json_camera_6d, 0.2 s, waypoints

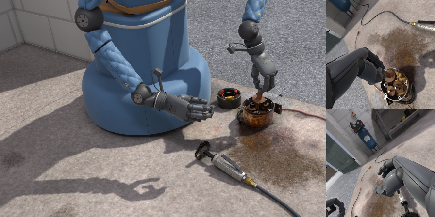R 144 -8 1305, 93 0 36, 31 50 -81, 35, tips 17 21 123, 26 72 124, 6 72 124, -13 40 67. L 367 -80 1498, 5 72 69, -61 -52 59, 9, tips 18 -34 123, 25 -60 124, 6 -59 124, -14 -43 56. Camera 971, -10 -83 -55
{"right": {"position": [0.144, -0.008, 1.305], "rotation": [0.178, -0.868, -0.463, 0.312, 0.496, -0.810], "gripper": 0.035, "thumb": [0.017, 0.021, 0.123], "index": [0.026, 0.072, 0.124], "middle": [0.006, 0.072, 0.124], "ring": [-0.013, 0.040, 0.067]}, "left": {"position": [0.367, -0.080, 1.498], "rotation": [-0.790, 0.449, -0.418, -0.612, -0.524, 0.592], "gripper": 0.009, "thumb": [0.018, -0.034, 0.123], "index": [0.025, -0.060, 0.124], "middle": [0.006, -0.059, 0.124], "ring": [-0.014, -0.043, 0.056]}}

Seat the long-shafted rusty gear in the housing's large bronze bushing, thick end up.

{"right": {"position": [0.144, -0.009, 1.305], "rotation": [0.178, -0.868, -0.463, 0.313, 0.496, -0.810], "gripper": 0.035, "thumb": [0.017, 0.021, 0.123], "index": [0.026, 0.072, 0.124], "middle": [0.006, 0.072, 0.125], "ring": [-0.013, 0.040, 0.066]}, "left": {"position": [0.369, -0.070, 1.504], "rotation": [-0.790, 0.450, -0.418, -0.612, -0.523, 0.593], "gripper": 0.000, "thumb": [0.023, -0.071, 0.104], "index": [0.023, -0.039, 0.115], "middle": [0.006, -0.040, 0.113], "ring": [-0.013, -0.043, 0.056]}}
